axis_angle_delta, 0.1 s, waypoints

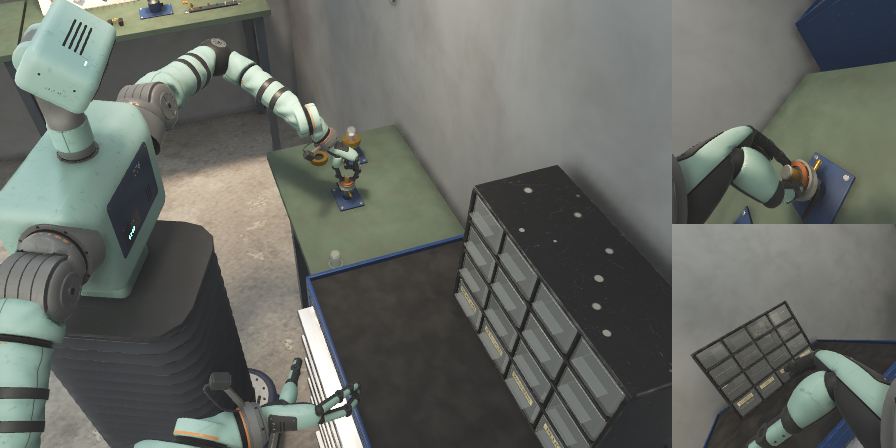R 476 -298 304, 36 91 -20, 93 -37 3, 81, tips 13 -10 103, 18 89 104, 3 90 105. L 439 418 75, 1 -5 -100, -99 -14 0, 12, tips 13 -22 104, 13 -55 105, 6 -38 53. Base. Camera 564 -721 1069, -10 69 -71, 99 10 -4

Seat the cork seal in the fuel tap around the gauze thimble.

right position: 0.0 0.0 0.0
left position: 0.0 0.0 -0.1; gripper: 0.0; thumb: 0.0 -0.3 -0.1; index: 0.0 0.2 -0.1; middle: 0.0 0.1 0.4
base: 0.0 0.0 0.1
